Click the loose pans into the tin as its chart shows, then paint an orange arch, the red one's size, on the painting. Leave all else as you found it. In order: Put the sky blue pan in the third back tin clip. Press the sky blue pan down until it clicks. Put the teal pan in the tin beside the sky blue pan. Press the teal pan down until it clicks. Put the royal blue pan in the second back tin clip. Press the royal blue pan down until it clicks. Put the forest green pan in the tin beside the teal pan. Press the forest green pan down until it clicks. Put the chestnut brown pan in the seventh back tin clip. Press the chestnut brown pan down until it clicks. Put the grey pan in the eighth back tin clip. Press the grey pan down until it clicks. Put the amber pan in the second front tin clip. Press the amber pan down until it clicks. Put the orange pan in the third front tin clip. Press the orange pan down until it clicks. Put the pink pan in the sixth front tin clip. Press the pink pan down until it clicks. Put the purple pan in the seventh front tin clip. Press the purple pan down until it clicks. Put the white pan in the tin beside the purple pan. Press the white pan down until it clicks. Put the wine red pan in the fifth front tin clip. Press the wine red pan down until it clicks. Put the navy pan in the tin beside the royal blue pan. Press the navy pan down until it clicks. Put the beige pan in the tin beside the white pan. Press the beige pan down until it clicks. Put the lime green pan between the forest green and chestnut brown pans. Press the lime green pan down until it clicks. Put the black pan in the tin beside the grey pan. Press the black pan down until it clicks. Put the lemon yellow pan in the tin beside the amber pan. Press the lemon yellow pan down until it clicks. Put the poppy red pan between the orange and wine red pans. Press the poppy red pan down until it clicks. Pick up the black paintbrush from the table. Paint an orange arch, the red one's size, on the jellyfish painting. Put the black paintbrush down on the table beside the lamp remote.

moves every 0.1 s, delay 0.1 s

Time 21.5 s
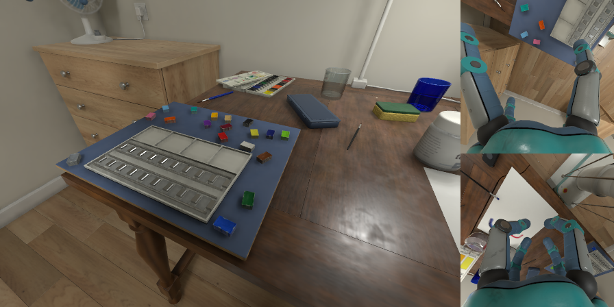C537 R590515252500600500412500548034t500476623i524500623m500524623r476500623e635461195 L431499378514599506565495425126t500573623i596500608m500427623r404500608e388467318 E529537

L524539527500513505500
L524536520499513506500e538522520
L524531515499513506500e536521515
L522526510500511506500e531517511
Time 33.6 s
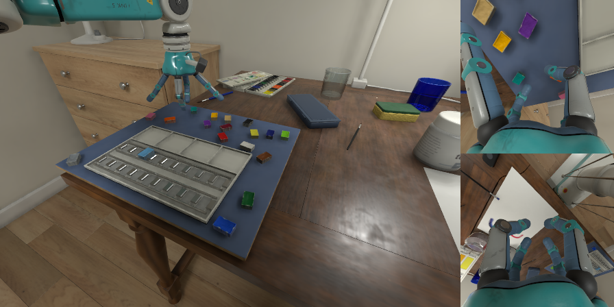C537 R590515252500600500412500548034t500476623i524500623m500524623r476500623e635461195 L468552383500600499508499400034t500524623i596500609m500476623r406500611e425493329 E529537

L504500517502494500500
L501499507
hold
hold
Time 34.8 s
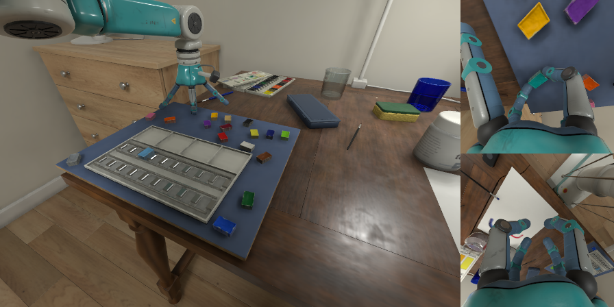C537 R590515252500600500412500548034t500476623i524500623m500524623r476500623e635461195 L470561389500600500517500401027t500520623i596500609m500479623r406500611e434495329 E529537

Lt500494497i498500502m500510496r500500499
Lt500491495i495500505m500514493r503500502
Li493500505r505500504
Li494500505r504500503
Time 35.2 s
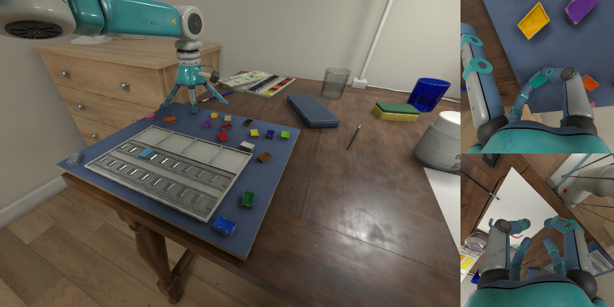C537 R590515252500600500412500548034t500476623i524500623m500524623r476500623e635461195 L470561389500600500517500401024t500519622i593500611m500481623r410500614e434495329 E529537

L499499499i495500504r503500502
L499492499i494500504
L499483497e491498501
L498479486500503500500e478500499
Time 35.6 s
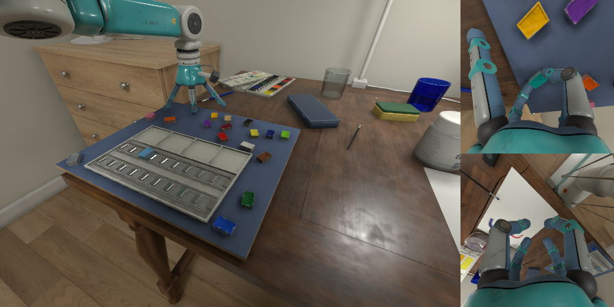C537 R590515252500600500412500548034t500476623i524500623m500524623r476500623e635461195 L470559389500600500517500401024t500519622i586500617m500481623r417500619e432495329 E529537

L495484472500508500500i496500502r498500499
L492491459500512499500i495500503
L491497449499515499500
L491499444499516500500i496500502
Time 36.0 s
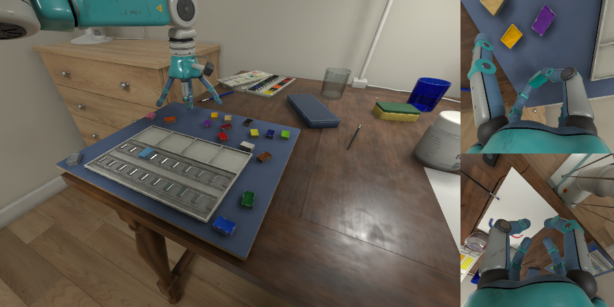C537 R590515252500600500412500548034t500476623i524500623m500524623r476500623e635461195 L468554376500600500503500400024t500519622i581500620m500481623r416500618e414496325 E529537

L491499444499516500500
L491499445499516500500e467503485
L491499445499516499500i498500501
L491501445499516499500
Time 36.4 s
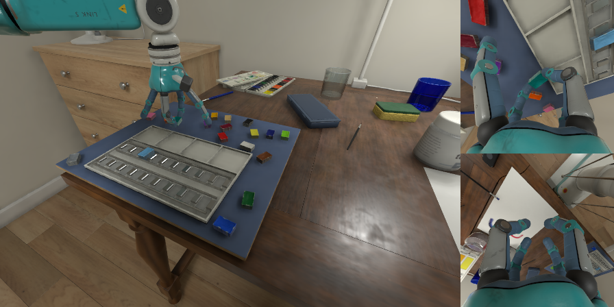C537 R590515252500600500412500548034t500476623i524500623m500524623r476500623e635461195 L464554352500600500479500402024t500519622i578500621m500481623r415500618e399497319 E529537

L492502448499515500500
L493503458499512500500
L495503471499509500500
L497502485
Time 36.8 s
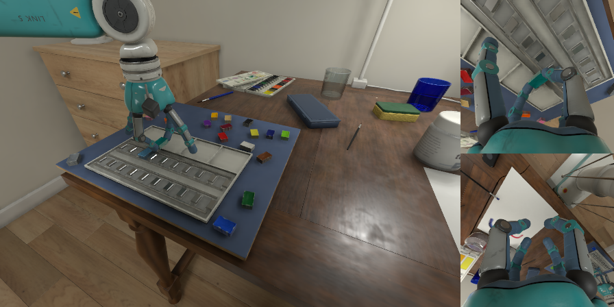C537 R590515252500600500412500548034t500476623i524500623m500524623r476500623e635461195 L461555333500600500460500408024t500519622i576500622m500481623r415500618e392496315 E529537

hold
hold
hold
L500503498
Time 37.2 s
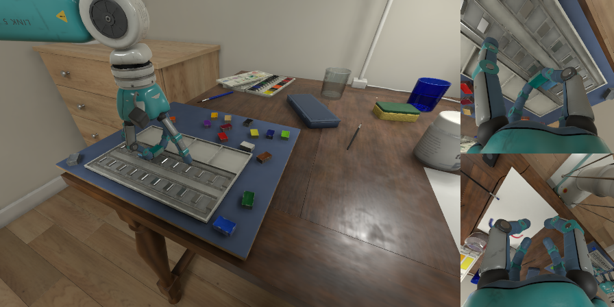C537 R590515252500600500412500548034t500476623i524500623m500524623r476500623e635461195 L461556331500600499458499409024t500519622i576500622m500481623r415500618e391496315 E529537

L500506497500501500500
L500507498
L499505499t500493497m500509496
L499502499t500498499m500503499
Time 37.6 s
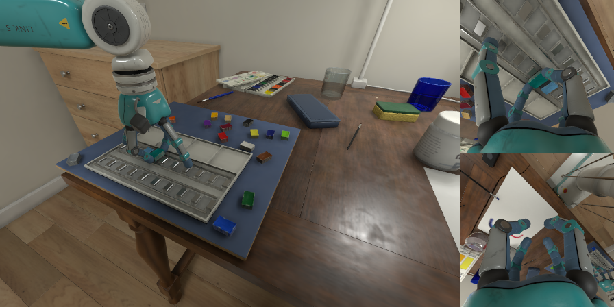C537 R590515252500600500412500548034t500476623i524500623m500524623r476500623e635461195 L461559330500600499457499410024t500519622i576500622m500481623r415500618e392498314 E529537

Lt500501500m500499500
Lt500502500m500498500
Lt500503500m500498500
hold
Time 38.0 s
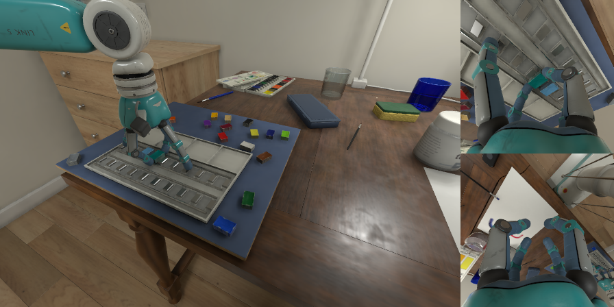C537 R590515252500600500412500548034t500476623i524500623m500524623r476500623e635461195 L461559330500600499457499410028t500520623i576500622m500479623r415500618e392498314 E529537

L500499500
hold
L500498500
L500490499i510500495m500499500r495500496
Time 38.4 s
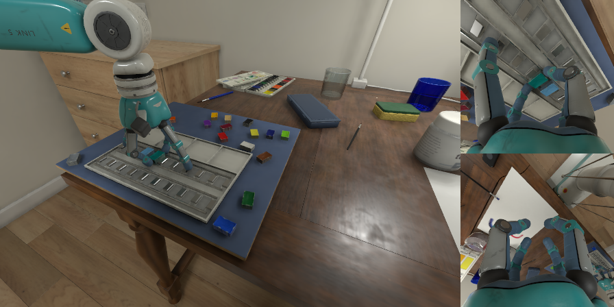C537 R590515252500600500412500548034t500476623i524500623m500524623r476500623e635461195 L461559330500600499457499410031t500522622i576500622m500478623r415500618e392498314 E529537

L500483501t500501500i514500492m500498500r492500494
L505487512i514500491r492500494
L509495521i509500493r493500494
L507502515t500501501i506500495r495500496
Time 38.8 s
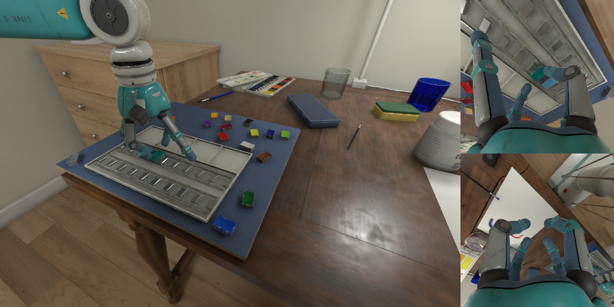C537 R590515252500600500412500548034t500476623i524500623m500524623r476500623e635461195 L462555334500600499457499410033t500523623i589500614m500477623r408500612e394496316 E529537

L502504505i506500495
L500505500
L500507499i505500495
L500509499i503500498
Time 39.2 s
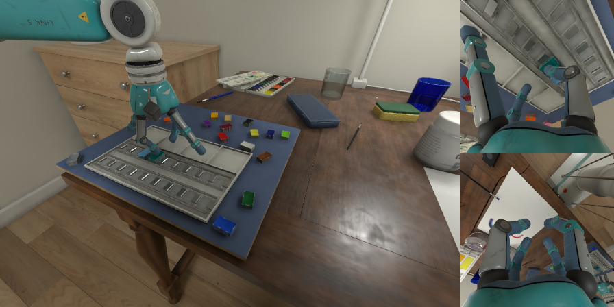C537 R590515252500600500412500548034t500476623i524500623m500524623r476500623e635461195 L464557336500600499457499410034t500524623i594500610m500476623r405500610e395497317 E529537

L500512499
L500512499i502500498r499500499
Li501500499
hold
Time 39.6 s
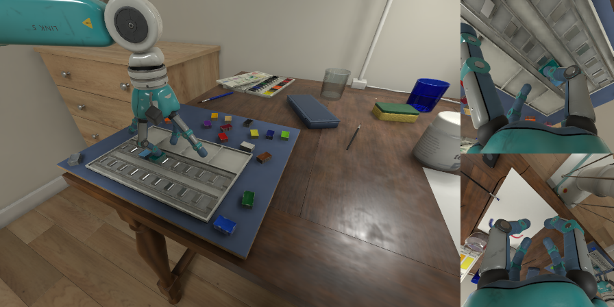C537 R590515252500600500412500548034t500476623i524500623m500524623r476500623e635462196 L463558336499600499457498410032t500522621i596500609m500476623r405500610e396498317 E529537

Lt500503503r498500498
L500509500r498500498
L500502500t500504503
L500494501
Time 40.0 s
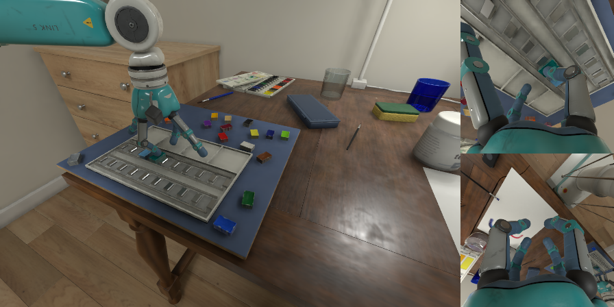C537 R590515252500600500412500548034t500476623i524500623m500524623r476500623e635462195 L463557336499600498457498410033t500522622i596500608m500476623r405500610e396498317 E529537

L500487500t500504503
L501482497t500501501
L509484486t500499499
L519489474501501500500t500498498
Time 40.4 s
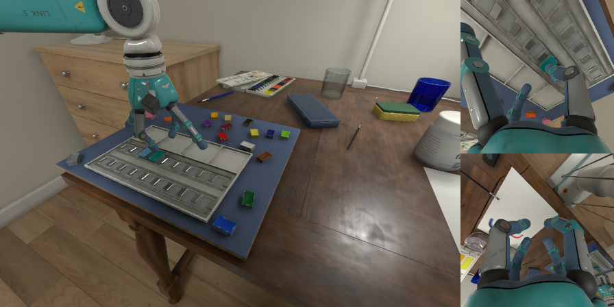C537 R590515252500600500412500548034t500476623i524500623m500524623r476500623e635461195 L465552334500600499457499410036t500525624i596500608m500476623r405500610e396496318 E529537

L528494461501502500500e521516505
L534497452500503500500e530523505
L536498448500503499500e538525505
L536499449500503500500e543522505
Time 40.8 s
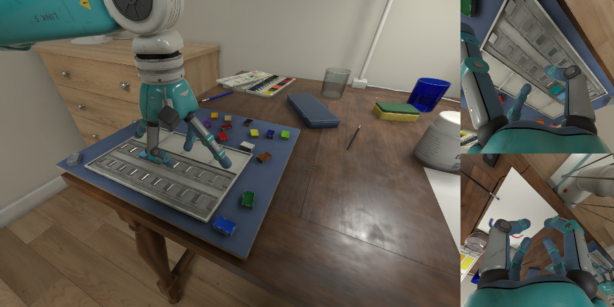C537 R590515252500600500412500548034t500476623i524500623m500524623r476500623e635461195 L479551315500600500454500411034t500524623i596500608m500476623r405500610e408504320 E529537

L536500449500503500500e549512508
L535501450500503500500e552501510
L527502460e543501506
L519502473499502500500
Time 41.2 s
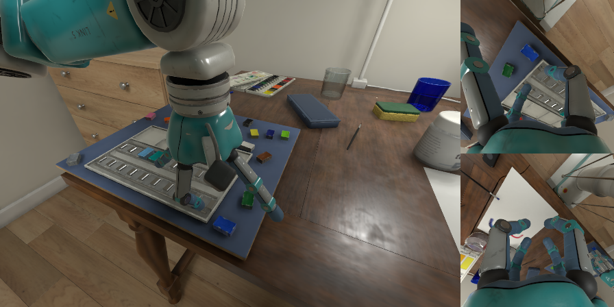C537 R590515252500600500412500548034t500476623i524500623m500524623r476500623e635461195 L494552295500600501451500413034t500524623i596500608m500476623r405500610e429507323 E529537

L510501486
hold
hold
hold
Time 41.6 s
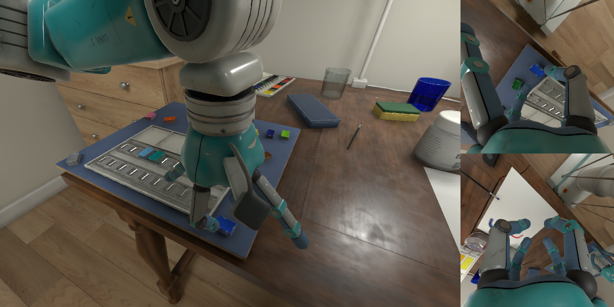C537 R590515252500600500412500548034t500476623i524500623m500524623r476500623e635461195 L497552292500600500450499414034t500524623i596500608m500476623r405500610e433508323 E529537

L500506500500498500500t500499500m500502500
L500513501500496500500t500496499i498500502m500507498r500500499
L500515501t500499500i499500500m500501500r498500499
L500514500t500496499i499500501m500506498r499500499
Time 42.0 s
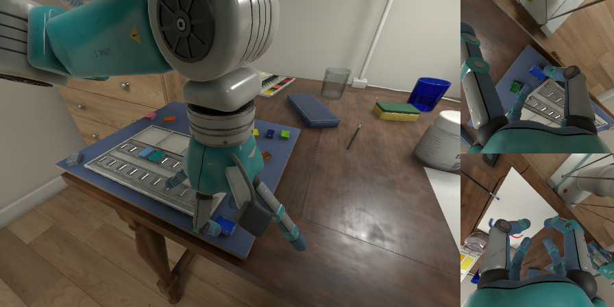C537 R590515252500600500412500548034t500476623i524500623m500524623r476500623e635461195 L497557293499600500453499412028t500522622i595500609m500480622r406500611e432510322 E529537

L500511499t500499501i501500499m500499501r497500498
L500507499t500498499i501500499m500503499r499500499
L499503500t500501501m500498501r499500499
hold
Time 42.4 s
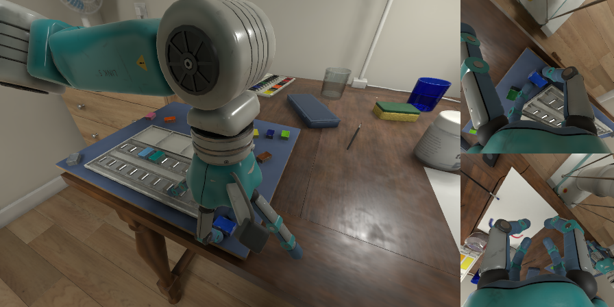C537 R590515252500600500412500548034t500476623i524500623m500524623r476500623e635461195 L497561292499600499453499412026t500520622i596500609m500481622r405500610e431512321 E529537

Lt500501501r498500498
L500499499t500496500m500503501r498500498
Lt500495500i501500500
Lt500495500m500505500
Lt500495500m500506500
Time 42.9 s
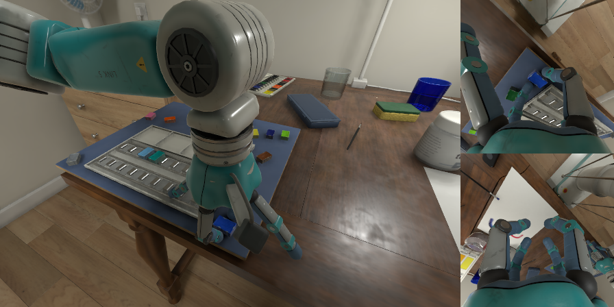C537 R590515252500600500412500548034t500476623i524500623m500524623r476500623e635461195 L497561293500600500453499412023t500518623i596500608m500481623r406500610e431511321 E529537

Lt500495500m500506500
Lt500497499i499500501m500504498r498500498
Lt500494497i497500503m500509495r500500499
Lt500491495i495500504m500514492r503500503
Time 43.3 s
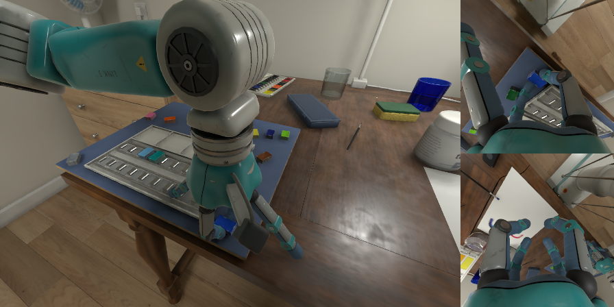C537 R590515252500600500412500548034t500476623i524500623m500524623r476500623e635461195 L497561293500600500453499412015t500514623i596500609m500486623r406500610e431512321 E529537

L500499499i495500504m500513493r505500504
L503498496i495500504m500512494r505500504
L506497494i495500504r505500504
L505498495i495500504r504500503
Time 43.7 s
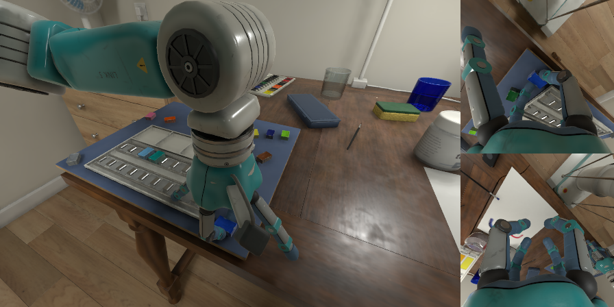C537 R590515252500600500412500548034t500476623i524500623m500524623r476500623e635461195 L498561291500600499453499412013t500513623i591500613m500487622r411500615e433512320 E529537

L502500498t500494497m500509496r502500501
Lt500498499i501500499m500503499r499500499
Lt500501500i503500497m500499500r497500498
Lt500502500m500498500r498500499
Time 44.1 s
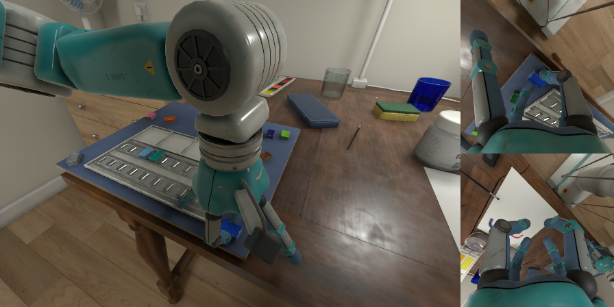C537 R590515252500600500412500548034t500476623i524500623m500524623r476500623e635461195 L499561291499600500453499412014t500514623i587500616m500486623r415500617e434512320 E529537

Lt500503500m500497500
Lt500504500m500496500r498500499
Lt500505500i503500498m500496500r495500496
Li504500497m500496500
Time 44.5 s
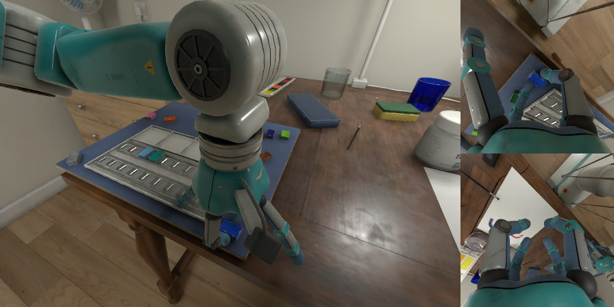C537 R590515252500600500412500548034t500476623i524500623m500524623r476500623e635461195 L499561291499600500453499412021t500517623i590500613m500483623r412500616e434512320 E529537

Li504500497
Li504500497
L499497499t500504500m500496500
L499491499r497500497
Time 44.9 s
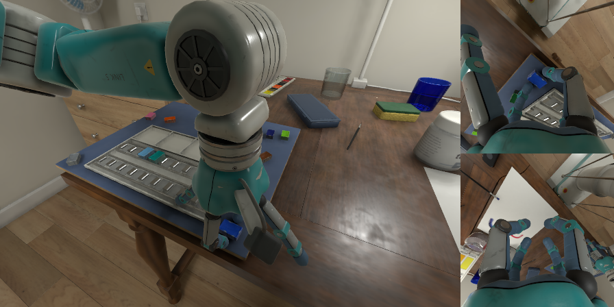C537 R590515252500600500412500548034t500476623i524500623m500524623r476500623e635461195 L499561291499600499453499412027t500520623i595500609m500480623r411500614e434512320 E529537

L500485500
L500489500r496500497
L500495500
hold
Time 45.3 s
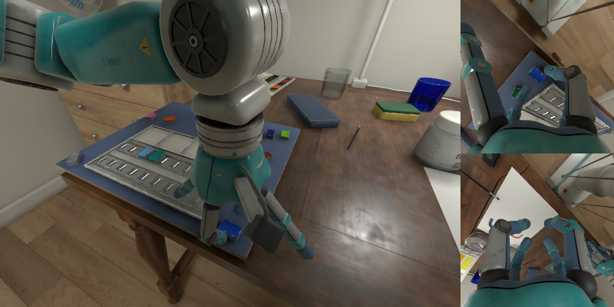C537 R590515252500600500412500548034t500476623i524500623m500524623r476500623e635461195 L499557291500600500453499412034t500524623i596500609m500477623r411500614e434511321 E529537

Lr497500497
L499498499r497500497
L499491499r497500497
L500485499500498500500r494500495e503490506
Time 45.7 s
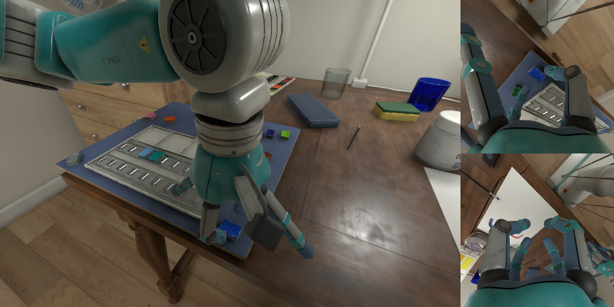C537 R590515252500600500412500548034t500476623i524500623m500524623r476500623e635461195 L499556291500600499453499412034t500524623i596500609m500476623r408500612e435510322 E529537

L500484500500489500500e504487507
L499488500500479500500r497500497e502491505
L499493500500469500500r498500498e501492504
L500497499500462500500e500500500
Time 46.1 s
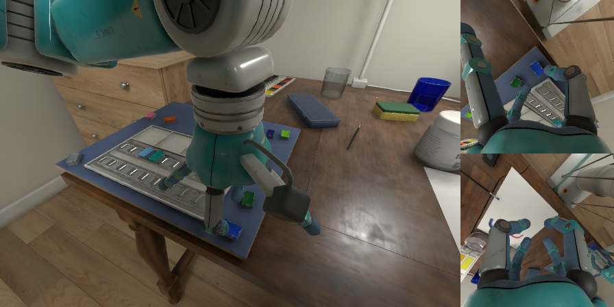C537 R590515252500600500412500548034t500476623i524500623m500524623r476500623e635461195 L499551291500600500480500402034t500524623i596500609m500476623r406500610e436505324 E529537

L500499499500460500500r497500497e500499501
L500499499500459500500e500500500
L500499500500458500500e500500500
L500499500499458500500e500499501
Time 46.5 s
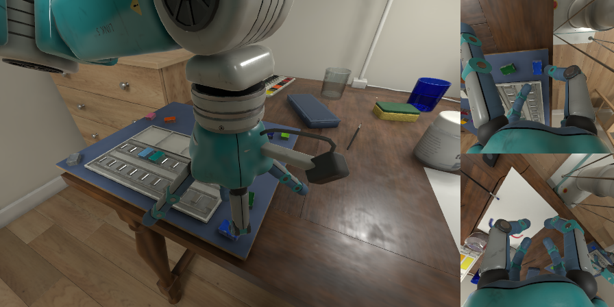C537 R590515252500600500412500548034t500476623i524500623m500524623r476500623e635461195 L499551291500600500540500408034t500524623i596500609m500476623r406500610e436506324 E529537

L500500500499458500500
L500501500500460500500e499505497
L500503499500468500500e500499500
L500503499500478500500
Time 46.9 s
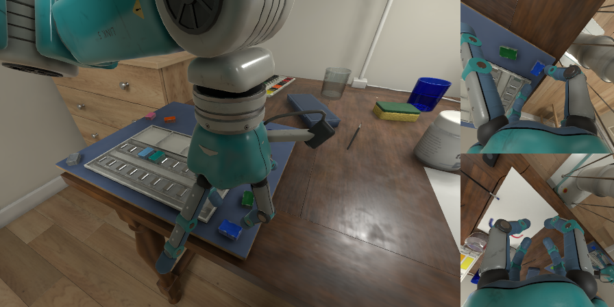C537 R590515252500600500412500548034t500476623i524500623m500524623r476500623e635461195 L499552291500600500583500444034t500524623i596500609m500476623r406500610e436506324 E529537

L500501499500489500500
hold
hold
L499499500
hold
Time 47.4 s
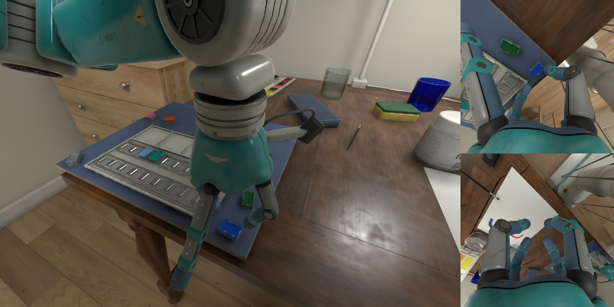C537 R590515252500600500412500548034t500476623i524500623m500524623r476500623e635461195 L499552291500600500588500452034t500524623i596500609m500476623r406500610e436507324 E529537

hold
hold
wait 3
L499506500500499500500
L499514500
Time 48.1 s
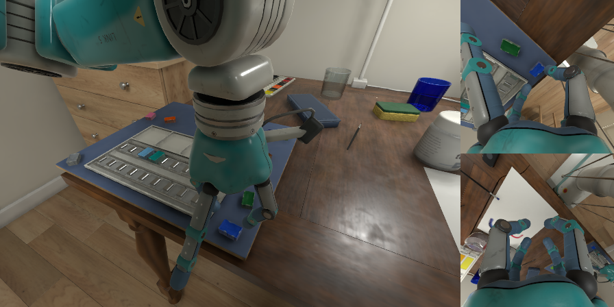C537 R590515252500600500412500548034t500476623i524500623m500524623r476500623e635461195 L499554291500600500588500453034t500524623i596500609m500476623r406500610e435507323 E529537

L499516500
L499514499t500496500m500503500r498500498
L499511499m500504500
L500508500t500496500
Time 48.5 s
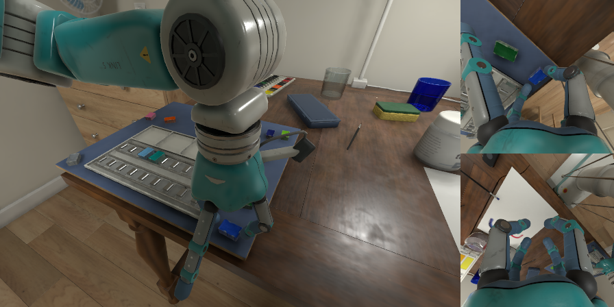C537 R590515252500600500412500548034t500476623i524500623m500524623r476500623e635461195 L498560291500600500588500453030t500521623i596500609m500478623r406500610e434510322 E529537

L500504500t500496500m500504500
L500501499t500496500m500501500
Lt500497499m500504499r498500498
Lt500495497i498500502m500510496r501500500
Lt500493496i494500505m500514494r503500503
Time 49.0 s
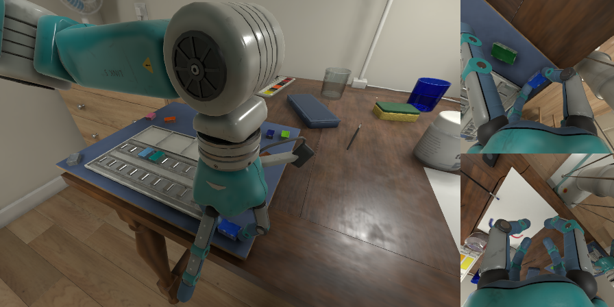C537 R590515252500600500412500548034t500476623i524500623m500524623r476500623e635461195 L499561291500600500588500453026t500519623i596500609m500480622r407500611e434510322 E529537

Li493500505r505500504
L499499499t500492497i494500505r505500503
L499491499i495500504r504500503
L497483501500501500500i494500504r504500503
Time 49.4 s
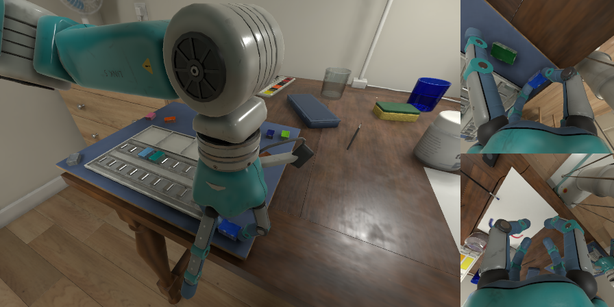C537 R590515252500600500412500548034t500476623i524500623m500524623r476500623e635461195 L498560291500600500588500453024t500519623i589500614m500481622r413500616e434510322 E529537

L488480510500510500500i495500503m500511495r506500504
L477484521500520500500t500492496r503500502
L465491532500530500500i496500502
L457496538500537500500i495500503
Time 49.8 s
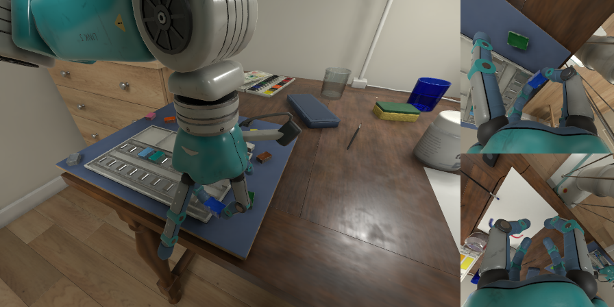C537 R590515252500600500412500548034t500476623i524500623m500524623r476500623e635461195 L489554299500600500572500431024t500519623i583500618m500481622r417500619e422500326 E529537

L454499540500540500500
L453500541500540500500i495500502
L453499542500541500500
L454499541501541500500
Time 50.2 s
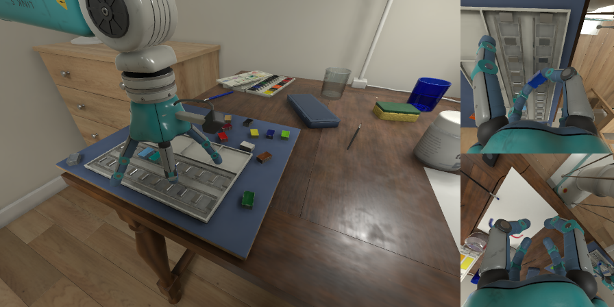C537 R590515252500600500412500548034t500476623i524500623m500524623r476500623e635461195 L469554317500600499521499402024t500519622i577500621m500481622r416500618e399484323 E529537

L454501541501540500500i498500501r501500500
L455503540500539500500
L464504532500532500500
L475504522500523500500r504500502
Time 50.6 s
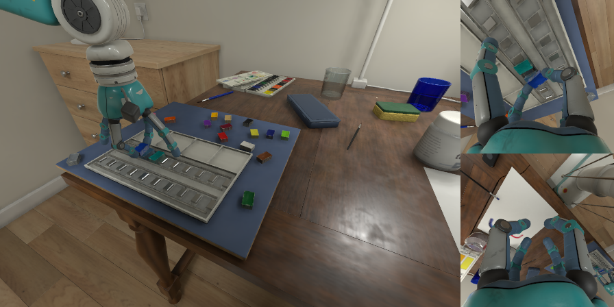C537 R590515252500600500412500548034t500476623i524500623m500524623r476500623e635461195 L450555333500600500468500405024t500519622i576500622m500481622r418500619e387474316 E529537

L488502511501512500500
L496500503501504500500r505500502
hold
Lr503500501
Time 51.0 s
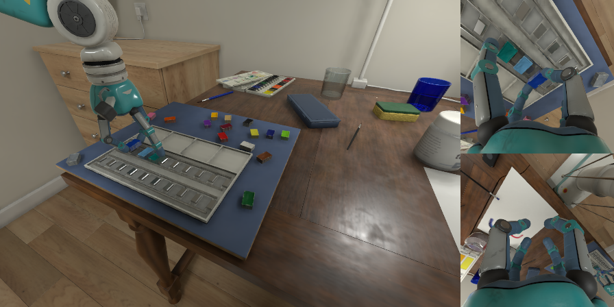C537 R590515252500600500412500548034t500476623i524500623m500524623r476500623e635461195 L447556336500600500457500409024t500519622i575500622m500481622r424500621e385473315 E529537

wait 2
L502502500
L503505501
L502506500
L500505500t500494498m500508497
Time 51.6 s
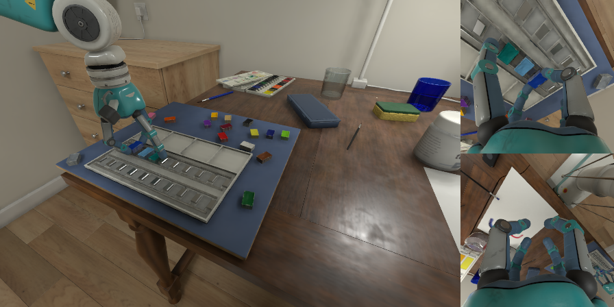C537 R590515252500600500412500548034t500476623i524500623m500524623r476500623e635461195 L448558336500600500457500410024t500519622i575500622m500481622r424500621e386475316 E529537

Lt500498499m500503499
Lt500501500m500499500
Lt500502499m500497500
Lt500502500
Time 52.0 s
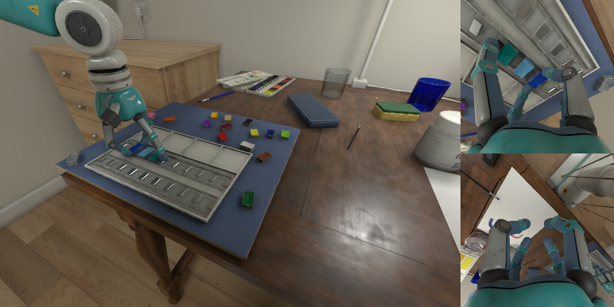C537 R590515252500600500412500548034t500476623i524500623m500524623r476500623e635461195 L448559337500600500458500409028t500520623i575500622m500479622r424500621e386475316 E529537

hold
L500497499
L500490500t500501500i509500496r492500496
L501483502t500502500i513500493m500499501r488500494
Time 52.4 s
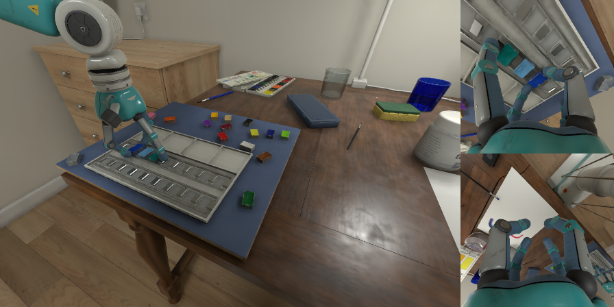C537 R590515252500600500412500548034t500476623i524500623m500524623r476500623e635461195 L448557337500600500457500409030t500522623i577500621m500478622r423500621e386474316 E529537

L505487511i512500493m500498501r488500493
L509496519i508500494r489500492
L507502515i508500494r491500493
L503504506i508500494
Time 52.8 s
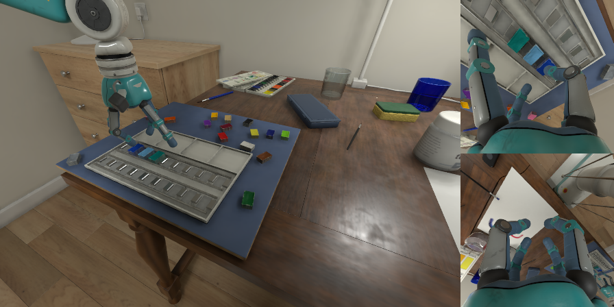C537 R590515252500600500412500548034t500476623i524500623m500524623r476500623e635461195 L451555342500600500458500409033t500523623i590500614m500477623r409500612e389475318 E529537

L500505500i506500495r495500496
L499507499
L499509499i502500498
L499512499t500501501
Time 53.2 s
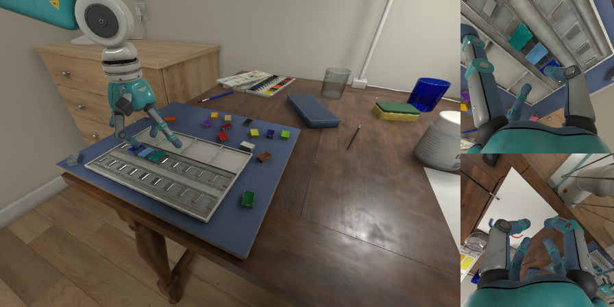C537 R590515252500600500412500548034t500476623i524500623m500524623r476500623e635461195 L451557343500600500458500409032t500522622i594500610m500477623r404500609e389476318 E529537

hold
L500510500t500503503
hold
Lt500504504
